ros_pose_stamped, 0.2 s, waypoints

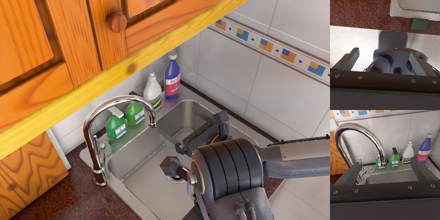R 585 -40 1204, 96 -9 -26, -9 -100 0, 110. L 345 153 1261, 0 0 -100, 0 -100 0, 110. Camera 266 342 1805, 47 -48 -74, -72 -69 -1
right_pose: {position: {x: 0.5848, y: -0.0401, z: 1.2037}, orientation: {x: 0.794, y: -0.034, z: 0.607, w: 0.028}}
right_gripper: {position: 0.1096}
left_pose: {position: {x: 0.3451, y: 0.1534, z: 1.2613}, orientation: {x: 1.000, y: 0.000, z: -0.001, w: 0.000}}
left_gripper: {position: 0.1100}

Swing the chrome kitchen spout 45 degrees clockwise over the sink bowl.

finished: true
